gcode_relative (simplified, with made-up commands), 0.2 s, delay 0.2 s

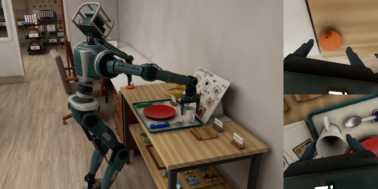R 445 -545 867, 0 0 -100, -96 27 0, 92. L 447 254 851, 0 0 -100, -57 -82 0, 102. Base. Camera -593 -1695 1562, 48 80 -35, 86 -52 -1

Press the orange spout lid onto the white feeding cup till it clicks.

T2 G91 G1 X0.9 Y0.3 Z-12.4
